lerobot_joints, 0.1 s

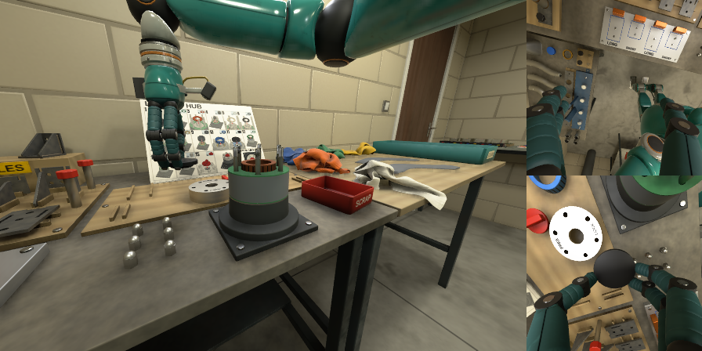R joints 104 55 -68 91 95 -95 -93, 531 -144 966, -1 0 -100, -88 47 0, 46, tips 0 -32 145, 12 35 146, -12 28 146. L joints 27 135 19 85 -44 113 -72, 339 403 1263, 0 0 -100, 0 -100 0, 126, tips 0 75 145, 12 -74 147, -12 -74 147. Torso joints 434. Base. Head -40 15. Camera 175 -60 1019, 74 -62 -26, -64 -77 0
{"right_j1.pos": 103.7, "right_j2.pos": 54.9, "right_j3.pos": -68.1, "right_j4.pos": 90.6, "right_j5.pos": 95.1, "right_j6.pos": -95.4, "right_j7.pos": -93.2, "right_grip.pos": 37, "right_thumb_x.pos": 0.0, "right_thumb_y.pos": -32.1, "right_thumb_z.pos": 145.2, "right_index_x.pos": 11.5, "right_index_y.pos": 35.2, "right_index_z.pos": 146.2, "right_middle_x.pos": -11.5, "right_middle_y.pos": 27.7, "right_middle_z.pos": 146.2, "left_j1.pos": 27.3, "left_j2.pos": 135.1, "left_j3.pos": 18.9, "left_j4.pos": 85.0, "left_j5.pos": -44.1, "left_j6.pos": 113.5, "left_j7.pos": -72.0, "left_grip.pos": 100, "left_thumb_x.pos": 0.0, "left_thumb_y.pos": 75.1, "left_thumb_z.pos": 145.4, "left_index_x.pos": 11.5, "left_index_y.pos": -74.0, "left_index_z.pos": 146.6, "left_middle_x.pos": -11.5, "left_middle_y.pos": -74.0, "left_middle_z.pos": 146.5, "t1.pos": 433.7, "forward.pos": 0.0, "left.pos": 0.0, "turn_left.pos": 0.0, "pan.pos": -40.0, "tilt.pos": 15.0}

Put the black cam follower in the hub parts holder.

{"right_j1.pos": 101.4, "right_j2.pos": 49.4, "right_j3.pos": -69.8, "right_j4.pos": 84.0, "right_j5.pos": 91.1, "right_j6.pos": -92.0, "right_j7.pos": -95.4, "right_grip.pos": 25, "right_thumb_x.pos": 0.0, "right_thumb_y.pos": -20.0, "right_thumb_z.pos": 142.6, "right_index_x.pos": 11.5, "right_index_y.pos": 24.4, "right_index_z.pos": 144.4, "right_middle_x.pos": -11.5, "right_middle_y.pos": 18.0, "right_middle_z.pos": 143.8, "left_j1.pos": 27.4, "left_j2.pos": 135.0, "left_j3.pos": 18.9, "left_j4.pos": 84.9, "left_j5.pos": -44.1, "left_j6.pos": 113.5, "left_j7.pos": -72.0, "left_grip.pos": 100, "left_thumb_x.pos": 0.0, "left_thumb_y.pos": 75.1, "left_thumb_z.pos": 145.4, "left_index_x.pos": 11.5, "left_index_y.pos": -74.0, "left_index_z.pos": 146.6, "left_middle_x.pos": -11.5, "left_middle_y.pos": -74.0, "left_middle_z.pos": 146.6, "t1.pos": 433.8, "forward.pos": 0.0, "left.pos": -0.1, "turn_left.pos": 0.0, "pan.pos": -39.9, "tilt.pos": 15.0}
